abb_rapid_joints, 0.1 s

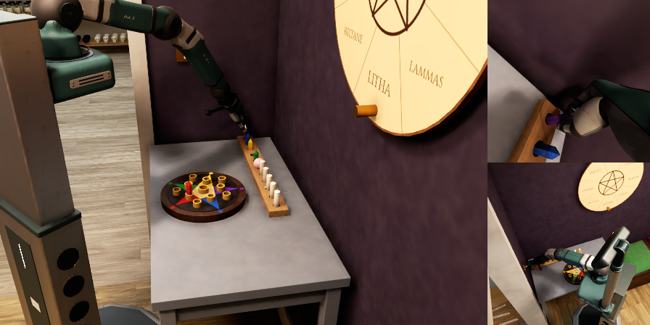R joints -1 96 48 -7 -42, 767 -3 64, 22 -40 -89, 84 54 -3, 3, tips 16 35 124, 15 61 125, 6 45 64. Torso joints 895. Base. Camera -519 -1061 782, 68 57 -46, 64 -77 1
MoveAbsJ [-0.6,96.3,47.5,-6.9,-41.5], vmax, fine, tool0;
g_MoveTo 2.5;
Set_thumb [15.5,35.3,124.4];
Set_index [15.4,61.0,125.3];
Set_middle [6.1,44.8,64.0];
Set_torso [895.2];
Set_base [0.0,0.0,0.0];

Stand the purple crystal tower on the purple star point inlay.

MoveAbsJ [-0.1,88.0,59.3,-9.8,-40.9], vmax, fine, tool0;
g_MoveTo 0.0;
Set_thumb [16.5,50.6,119.4];
Set_index [18.4,45.0,120.3];
Set_middle [6.1,44.8,63.0];
Set_base [-0.3,0.0,0.0];
